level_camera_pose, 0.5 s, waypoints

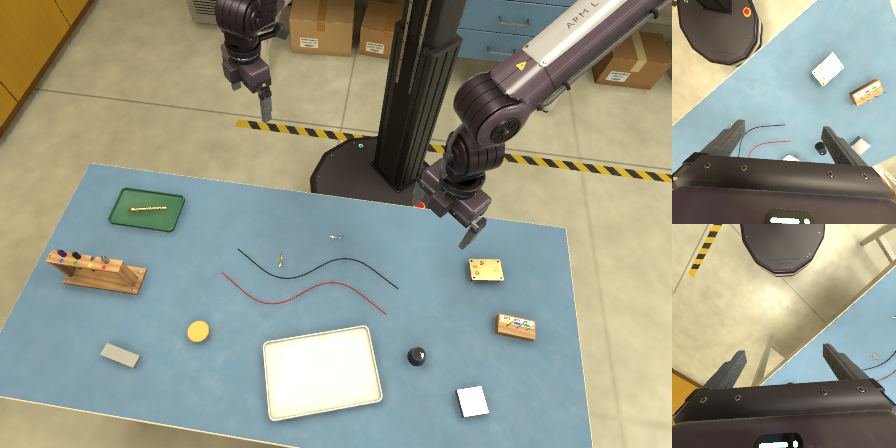R -178 706 702, -5 100 -1, 63 2 -77, 110. L 207 694 391, 0 100 1, 64 0 -76, 110. Camera 895, 1 88 48, 100 -2 0
R455677426495600499563502423110 L552673348500600501564500424110

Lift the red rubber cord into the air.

R454670419461590482584527452038 L542683343500600500593500464049
